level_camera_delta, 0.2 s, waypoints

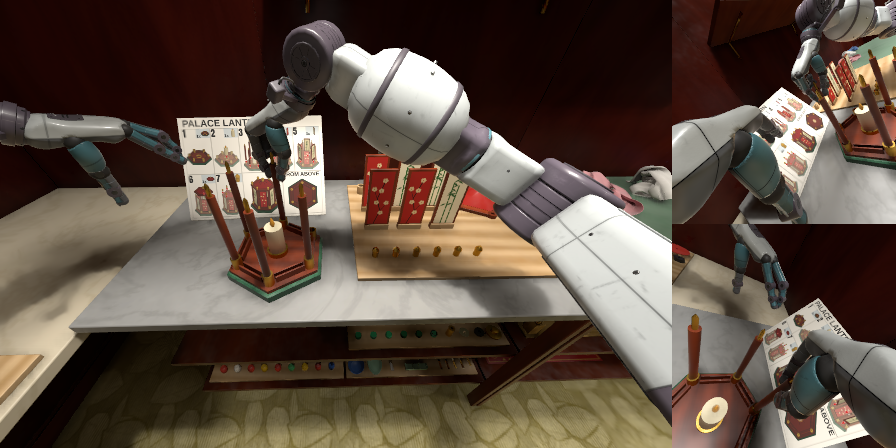R -145 235 489, -2 100 1, -85 -2 53, 5, tips 22 40 153, 24 75 155, 9 56 78. L -408 227 449, 24 94 26, -65 35 -68, 119, tips 22 14 152, 30 -130 154, 6 -130 154. Base. Head -1 39. Camera 433, 0 63 78, 100 0 0

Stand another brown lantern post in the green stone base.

R500498500500500500501t500500500i500501500m500500500 L500500500500500500500 B500500500
